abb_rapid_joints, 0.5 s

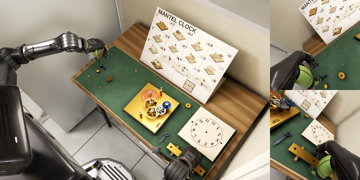R joints -2 19 9 128 20 -90 4, 404 -294 28, 0 0 -100, 100 0 0, 24, tips 15 28 124, 24 67 125, 6 68 125, -10 40 62, -21 39 56. L joints 52 64 -50 114 51 -74 45, 498 296 133, 0 0 -100, -100 0 0, 28, tips 15 -25 124, 24 -68 125, 6 -69 126, -10 -40 66, -21 -39 59. Torso joints 464. Base. Camera 153 -343 1007, 32 39 -87, 68 -73 -8
T_ROB_R: MoveAbsJ [-1.6,18.6,9.4,127.6,20.3,-89.5,3.9], vmax, fine, tool0;
T_ROB_R: g_MoveTo 24.3;
T_ROB_R: Set_thumb [15.4,28.2,123.7];
T_ROB_R: Set_index [23.9,67.5,125.0];
T_ROB_R: Set_middle [6.1,67.6,124.6];
T_ROB_R: Set_ring [-9.8,39.9,61.7];
T_ROB_R: Set_little [-20.7,39.4,55.7];
T_ROB_L: MoveAbsJ [52.4,63.6,-50.4,114.4,51.5,-73.9,45.1], vmax, fine, tool0;
T_ROB_L: g_MoveTo 28.0;
T_ROB_L: Set_thumb [14.9,-25.5,124.4];
T_ROB_L: Set_index [23.7,-68.1,125.3];
T_ROB_L: Set_middle [5.8,-68.9,125.7];
T_ROB_L: Set_ring [-10.0,-40.3,65.8];
T_ROB_L: Set_little [-21.1,-39.3,59.3];
Set_torso [464.5];
Set_base [0.0,0.0,0.0];

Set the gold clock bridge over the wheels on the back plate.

T_ROB_R: MoveAbsJ [2.0,19.9,9.8,130.2,21.9,-95.6,5.3], vmax, fine, tool0;
T_ROB_R: g_MoveTo 9.8;
T_ROB_R: Set_thumb [15.4,34.2,122.5];
T_ROB_R: Set_index [23.6,64.2,124.3];
T_ROB_R: Set_middle [6.0,64.3,123.6];
T_ROB_R: Set_ring [-9.7,40.8,57.7];
T_ROB_R: Set_little [-20.9,40.1,52.7];
T_ROB_L: g_MoveTo 28.1;
T_ROB_L: Set_thumb [15.0,-25.3,124.5];
T_ROB_L: Set_middle [5.8,-69.0,125.7];
T_ROB_L: Set_ring [-10.1,-40.2,65.7];
T_ROB_L: Set_little [-20.8,-39.3,58.9];
Set_base [0.0,-0.1,0.0];
